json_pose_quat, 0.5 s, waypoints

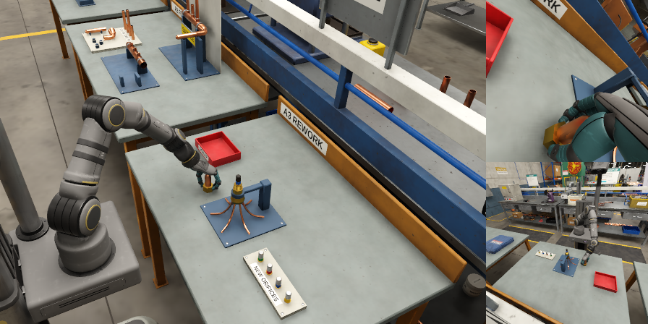R 497 177 22, 0 0 -100, 80 -59 0, 27, tips 13 20 104, 20 60 105, 6 59 105. Base. Camera 64 -849 1024, 38 68 -63, 89 -46 3
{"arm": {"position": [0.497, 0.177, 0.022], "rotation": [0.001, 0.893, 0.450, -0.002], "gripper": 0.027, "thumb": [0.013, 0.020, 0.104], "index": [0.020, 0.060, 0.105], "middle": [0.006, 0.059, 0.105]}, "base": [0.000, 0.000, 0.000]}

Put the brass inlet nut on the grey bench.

{"arm": {"position": [0.497, 0.177, 0.019], "rotation": [0.001, 0.893, 0.451, -0.002], "gripper": 0.044, "thumb": [0.012, 0.010, 0.105], "index": [0.020, 0.069, 0.105], "middle": [0.006, 0.068, 0.105]}}
